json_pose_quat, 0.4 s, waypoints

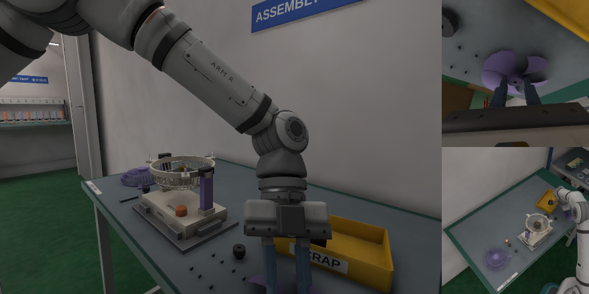R 345 -540 31, -44 -24 -87, 50 -87 -1, 29. Base. Camera 98 -593 275, 83 53 -19, 54 -84 1
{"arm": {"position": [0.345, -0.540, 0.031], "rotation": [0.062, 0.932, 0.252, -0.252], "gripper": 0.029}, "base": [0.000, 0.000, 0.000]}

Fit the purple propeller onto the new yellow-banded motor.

{"arm": {"position": [0.348, -0.535, 0.072], "gripper": 0.023}}
